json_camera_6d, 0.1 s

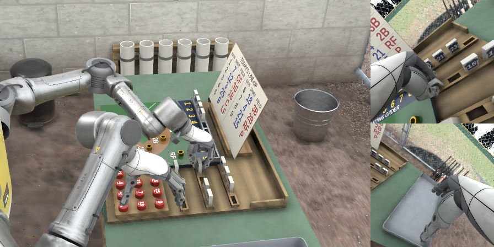R -79 166 1241, -5 82 57, 98 -6 18, 104, tips 9 -10 133, 25 112 135, 7 113 135, -11 113 131. L 49 134 1802, -5 82 57, -98 7 -18, 10, tips 16 -35 134, 26 -62 135, 7 -61 135, -11 -44 71. Base. Camera 2039, 5 -82 -57
{"right": {"position": [-0.079, 0.166, 1.241], "rotation": [-0.181, -0.571, 0.801, 0.982, -0.062, 0.178], "gripper": 0.104, "thumb": [0.009, -0.010, 0.133], "index": [0.025, 0.112, 0.135], "middle": [0.007, 0.113, 0.135], "ring": [-0.011, 0.113, 0.131]}, "left": {"position": [0.049, 0.134, 1.802], "rotation": [0.186, 0.572, -0.799, -0.981, 0.066, -0.181], "gripper": 0.010, "thumb": [0.016, -0.035, 0.134], "index": [0.026, -0.062, 0.135], "middle": [0.007, -0.061, 0.135], "ring": [-0.011, -0.044, 0.071]}, "base": [0.000, 0.000, 0.000]}

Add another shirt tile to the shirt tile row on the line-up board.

{"right": {"position": [-0.079, 0.166, 1.241], "rotation": [-0.181, -0.571, 0.801, 0.982, -0.063, 0.177], "gripper": 0.104, "thumb": [0.009, -0.010, 0.133], "index": [0.025, 0.112, 0.135], "middle": [0.007, 0.113, 0.135], "ring": [-0.011, 0.113, 0.131]}, "left": {"position": [0.049, 0.128, 1.798], "rotation": [0.186, 0.573, -0.798, -0.981, 0.066, -0.181], "gripper": 0.000, "thumb": [0.018, -0.054, 0.128], "index": [0.024, -0.052, 0.132], "middle": [0.006, -0.056, 0.132], "ring": [-0.011, -0.044, 0.068]}, "base": [0.000, 0.000, 0.000]}
